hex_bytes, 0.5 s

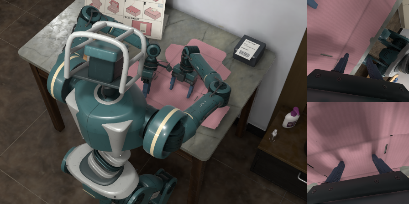R 103 1551 1161, -21 93 -31, 83 0 -56, 82. L -56 1504 1115, -17 84 -52, -18 -55 -82, 54. Base. Camera 1569, -1 82 58, 100 1 0

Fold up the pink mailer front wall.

8008008008008008003F68308D7874A119EF4A2A32800800800
